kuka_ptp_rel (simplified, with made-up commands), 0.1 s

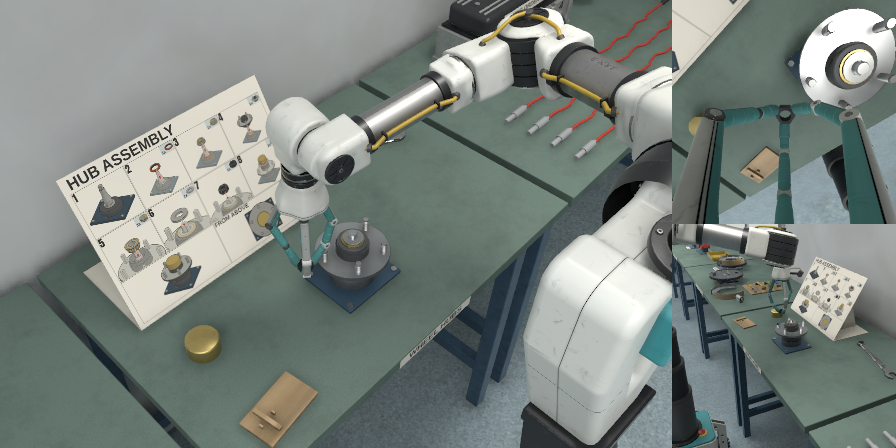R joints 77 27 -96 108 74 -82 -121, 518 -18 116, 1 0 -100, -92 -40 -1, 18, tips 0 -14 198, 14 9 199, -13 8 199. Torso joints 480. Base. Camera -103 490 1043, 51 -48 -72, -68 -73 0

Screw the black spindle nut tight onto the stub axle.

PTP_REL {A1 0.59, A2 2.29, A3 0.22, A4 1.37, A5 0.56, A6 -0.10, A7 -3.89}
GRIP(23.7)
